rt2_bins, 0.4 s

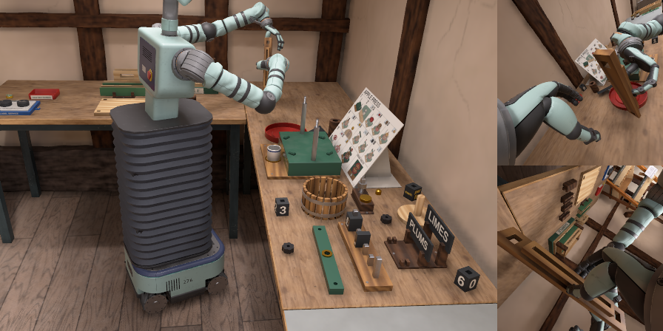R 530 93 1056, 64 70 -31, -74 67 -1, 20, tips 12 21 105, 17 53 105, 3 54 105. L 613 187 1119, -19 -24 -95, -53 84 -11, 61, tips 12 -2 105, 18 -76 105, 4 -76 105. Base. Camera -544 -1848 1689, 40 79 -47, 90 -44 3

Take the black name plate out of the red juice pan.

0 125 126 125 96 159 95 239 128 128 128 128 128 128 128 128 128 141 144 112 124 101 115 62 128 128 128 128 128 128 128 128 128 128 128 128
